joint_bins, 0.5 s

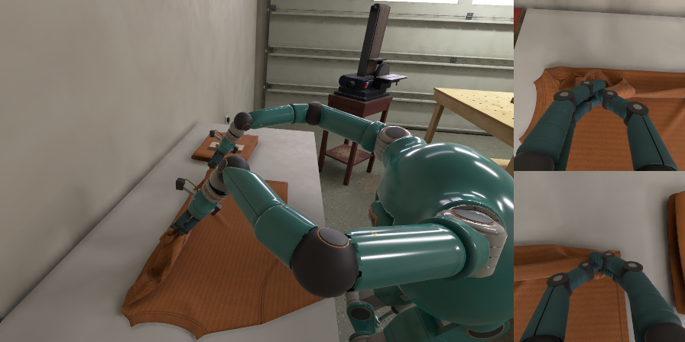R joints 109 67 -77 75 -103 60 -52, 741 -295 84, 54 0 -84, 0 -100 0, 0, tips 0 -4 144, 12 -6 142, -12 8 146. L joints 119 60 -80 92 -115 69 -25, 700 150 137, 63 1 -78, 0 -100 -1, 0, tips 0 1 144, 12 0 146, -12 0 145. Torso joints 366. Base. Camera 438 673 622, 10 -87 -49, -99 -14 4

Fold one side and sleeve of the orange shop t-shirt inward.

130 111 130 95 134 127 109 1 128 128 128 128 128 128 128 128 128 127 118 129 103 131 122 113 0 128 128 128 128 128 128 128 128 128 128 107 128 128
